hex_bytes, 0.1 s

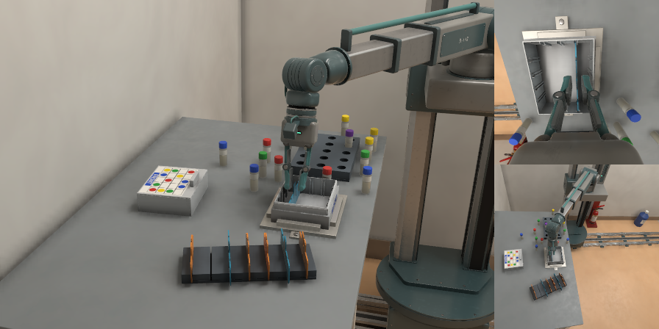R 102 566 1151, -7 97 -25, -96 0 27, 16. Base. Camera 635, 0 41 91, 100 0 0

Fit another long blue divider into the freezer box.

81E801791800800800C55800800800
